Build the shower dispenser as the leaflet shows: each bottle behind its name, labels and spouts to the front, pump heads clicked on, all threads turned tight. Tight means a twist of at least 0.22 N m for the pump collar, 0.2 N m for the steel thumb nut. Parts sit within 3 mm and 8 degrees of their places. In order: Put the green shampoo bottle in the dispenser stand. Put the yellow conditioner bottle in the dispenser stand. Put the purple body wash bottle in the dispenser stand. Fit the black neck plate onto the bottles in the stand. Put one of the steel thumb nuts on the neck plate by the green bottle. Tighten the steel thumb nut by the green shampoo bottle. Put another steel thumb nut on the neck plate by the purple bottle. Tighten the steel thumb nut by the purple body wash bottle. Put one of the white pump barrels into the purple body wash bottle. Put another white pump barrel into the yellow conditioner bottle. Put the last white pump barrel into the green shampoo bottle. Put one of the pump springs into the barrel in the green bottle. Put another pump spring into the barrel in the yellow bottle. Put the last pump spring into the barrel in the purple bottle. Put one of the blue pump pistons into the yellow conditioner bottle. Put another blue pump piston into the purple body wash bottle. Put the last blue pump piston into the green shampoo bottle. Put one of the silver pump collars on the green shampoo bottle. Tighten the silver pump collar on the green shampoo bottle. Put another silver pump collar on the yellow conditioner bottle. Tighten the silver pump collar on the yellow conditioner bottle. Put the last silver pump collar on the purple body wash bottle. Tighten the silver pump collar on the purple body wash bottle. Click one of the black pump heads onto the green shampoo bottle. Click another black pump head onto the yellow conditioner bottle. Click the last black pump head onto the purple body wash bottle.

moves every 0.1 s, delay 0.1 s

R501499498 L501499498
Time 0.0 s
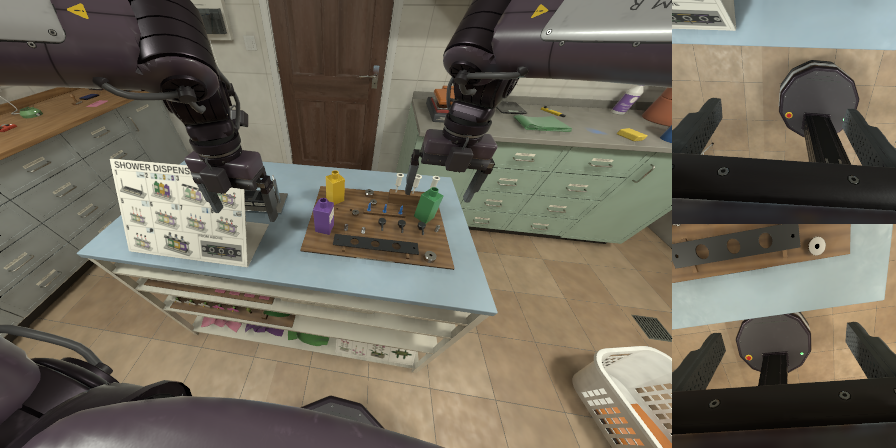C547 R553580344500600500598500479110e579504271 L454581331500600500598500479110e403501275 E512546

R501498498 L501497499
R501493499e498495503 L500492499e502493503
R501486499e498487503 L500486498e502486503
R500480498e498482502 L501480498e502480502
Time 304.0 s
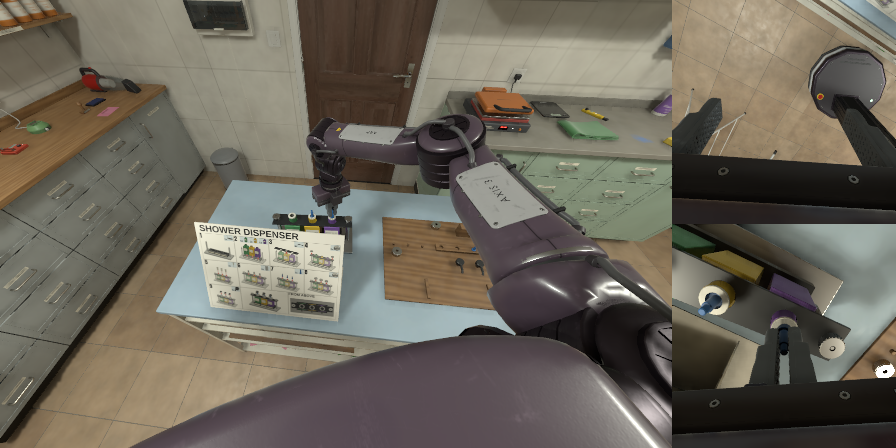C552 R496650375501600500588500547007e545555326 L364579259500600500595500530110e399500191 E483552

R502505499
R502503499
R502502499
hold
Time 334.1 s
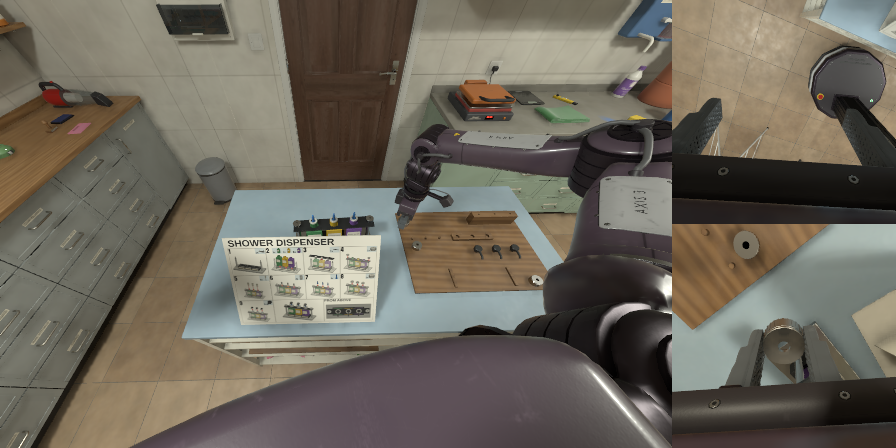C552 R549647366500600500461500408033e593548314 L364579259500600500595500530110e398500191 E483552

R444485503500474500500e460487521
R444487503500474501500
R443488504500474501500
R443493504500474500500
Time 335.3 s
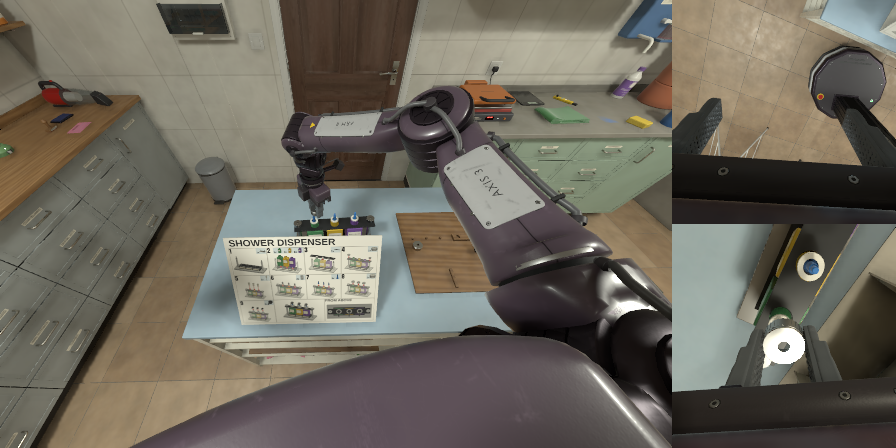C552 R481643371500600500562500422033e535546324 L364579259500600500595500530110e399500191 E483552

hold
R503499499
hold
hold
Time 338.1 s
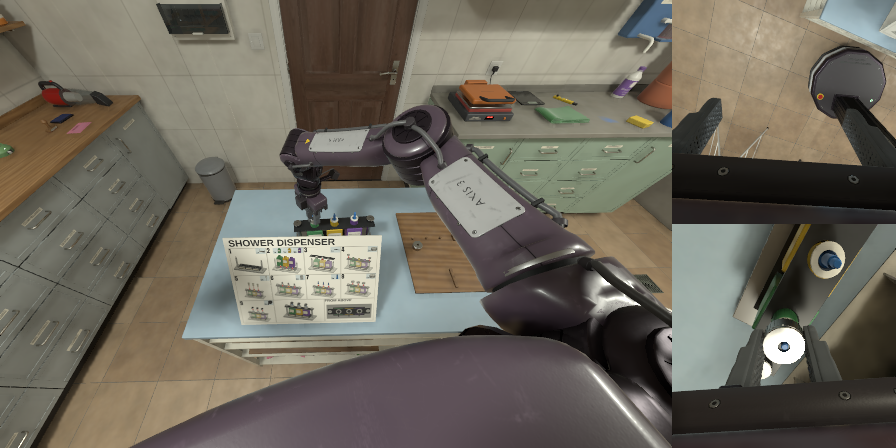C552 R480651370500600500563500423033e532551324 L364579259500600500595500530110e399500191 E483552

R502503499
R502502499
hold
R501503498
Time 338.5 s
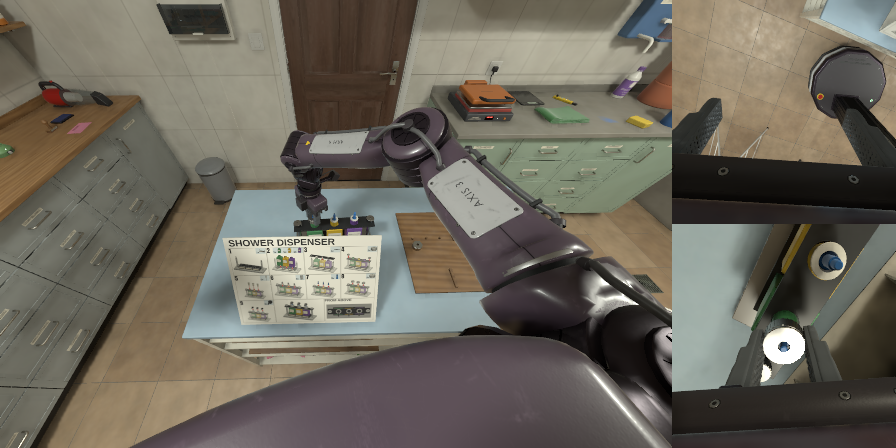C552 R480652371500600500563501423033e532552324 L364579259500600500595500530110e399500191 E483552

R501504499
R502500499
hold
hold
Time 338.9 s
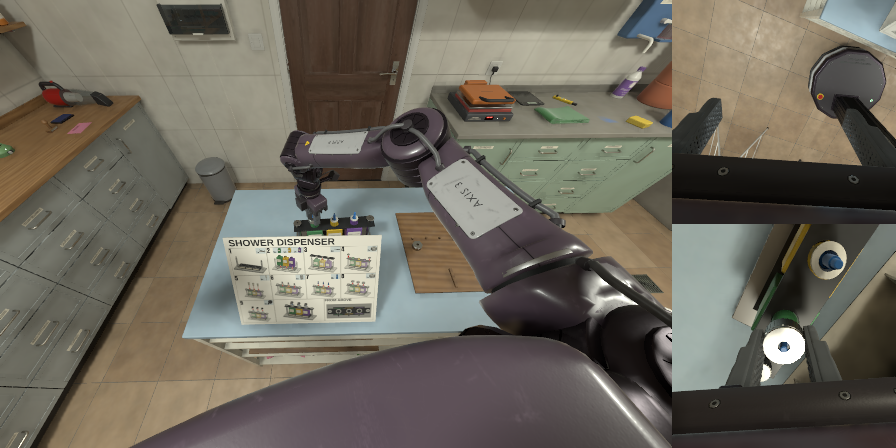C552 R480652371500600500563500423033e531552324 L364579259500600500595500530110e399500192 E483552

hold
hold
hold
R502500498500501500500
R502500499500508500500
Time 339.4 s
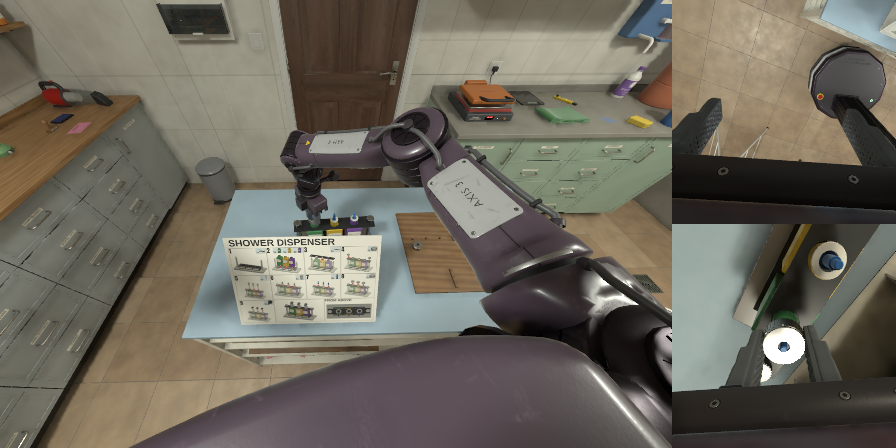C552 R480652371500600500563500423033e532552324 L364579259500600500595500530110e399500191 E483552

R501501500500515500500
R501502500500518500500
R501501498500518500500
R501499498500518500500
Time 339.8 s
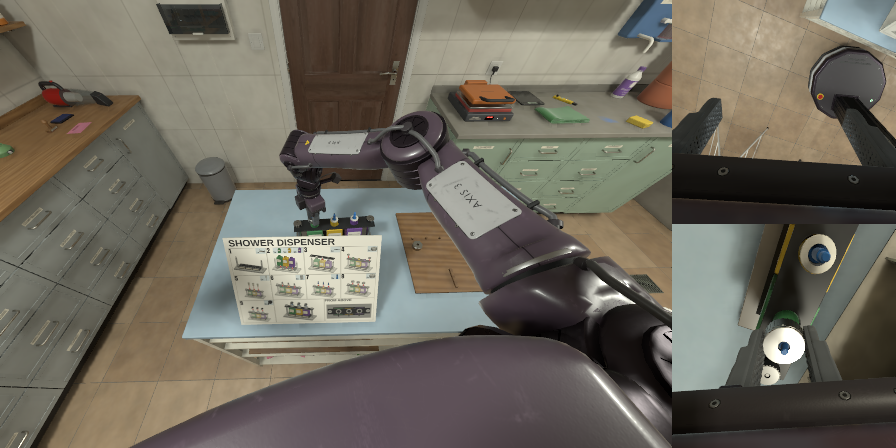C552 R480652371500600500545500411033e531554324 L364579259500600500595500530110e399500191 E483552

R501500498500518500500
R502500498500518500500
R502501497500518500500
R503501497500518501500
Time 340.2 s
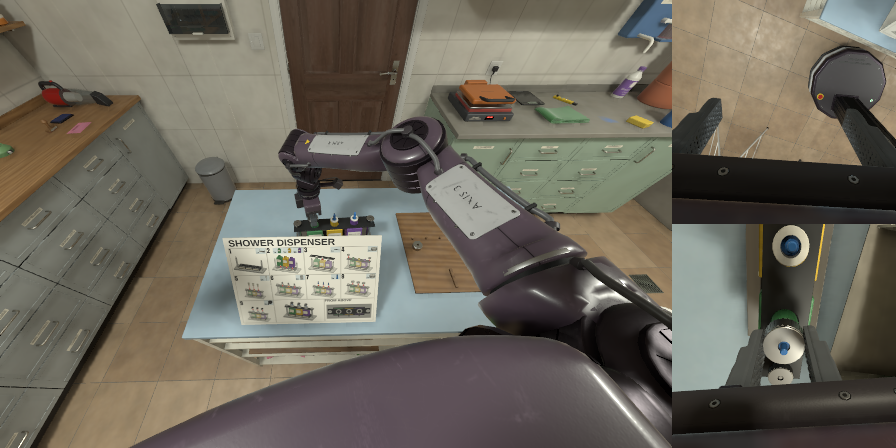C552 R480652371500600500522500402033e531555323 L364579259500600500595500530110e399500191 E483552

R503501498500515500500
R503501499500503500500
R503501499500489500500
R503501500500482500500
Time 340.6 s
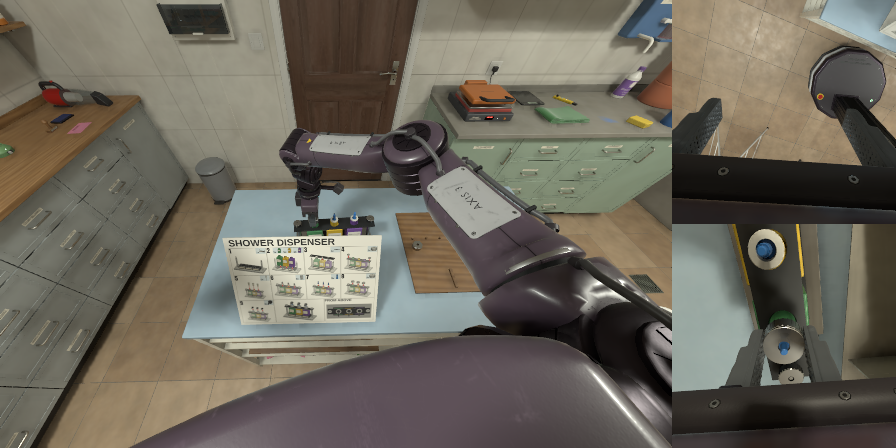C552 R480653370500600500504500400033e532556324 L364579259500600500595500530110e399500191 E483552

R502501500500481500500
R501501500500481500500
R500501500500481501500
R500501499500481501500
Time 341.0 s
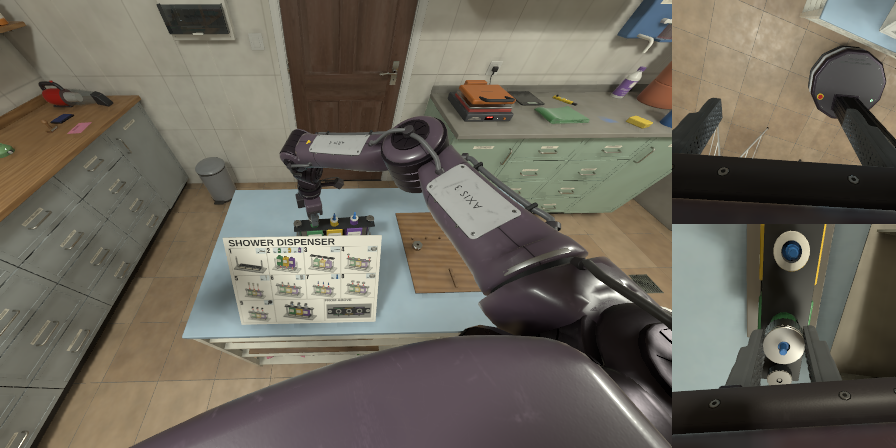C552 R480653371501600500530500405033e532555324 L364579259500600500595500530110e399500191 E483552

R500501498500481500500
R501499499500481500500
R502499498500483500500
R502499497500489500500
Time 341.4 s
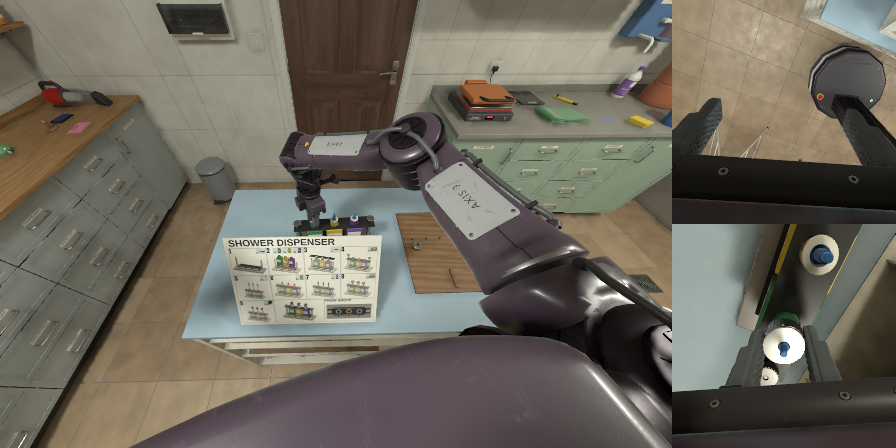C552 R480653371500600500556500417033e531553323 L364579259500600500595500530110e399500191 E483552

hold
R502499499
hold
hold
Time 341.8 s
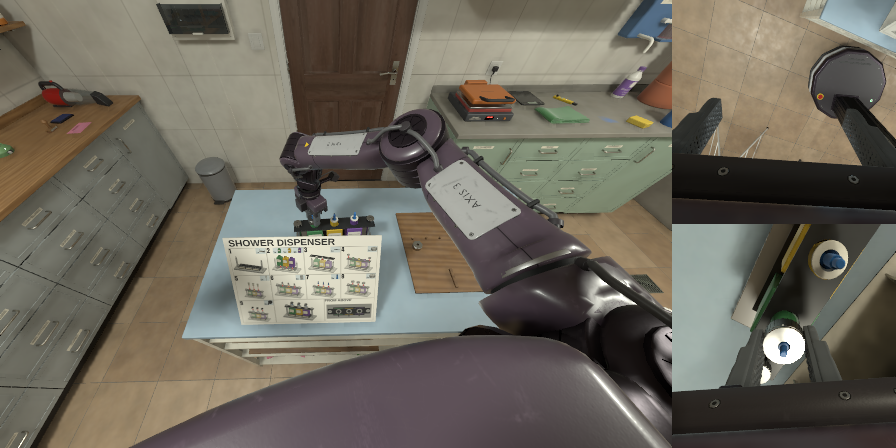C552 R480653370500600500563500423033e531552323 L364579259500600500595500530110e399500191 E483552

R502501499
R502502499
R502502498
R501504498
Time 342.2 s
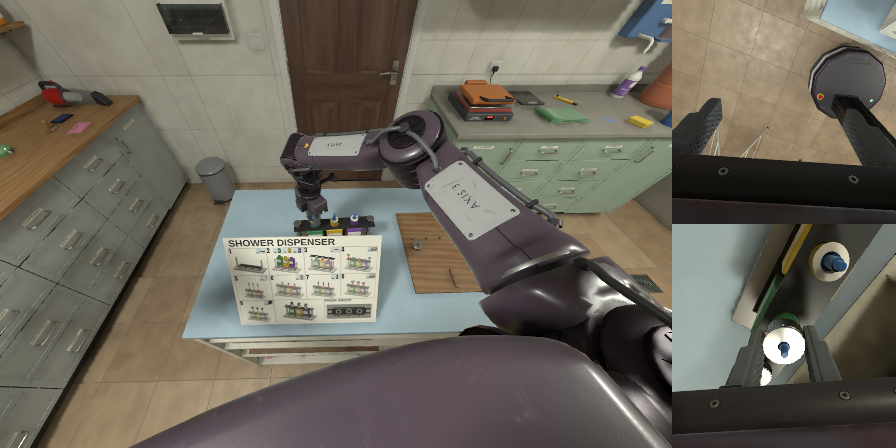C552 R480653371500600500563500423033e531553323 L364579259500600500595500530110e399500191 E483552

R501505498
R501499499
hold
hold
